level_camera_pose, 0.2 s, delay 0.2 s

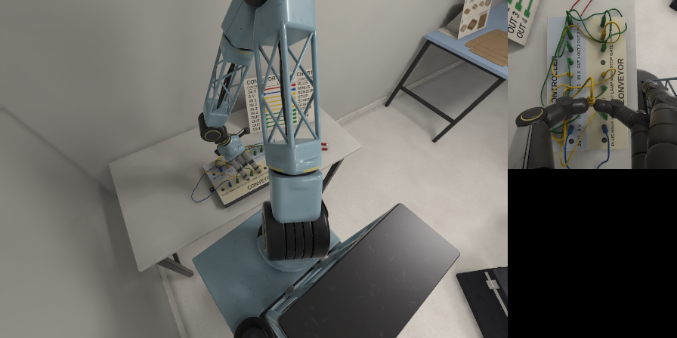R -52 808 569, 35 92 16, 46 -2 -89, 6, tips 0 -18 157, 30 95 176, 0 12 160, -30 95 176. Base. Head -37 58. Camera 971, 0 85 53, 100 0 0
R487702392535592516546498411006t500500500i500500500m500500500r500500500 B500500500 E500500

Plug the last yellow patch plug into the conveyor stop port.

R514701399552574542563500422000t500514493m500478486
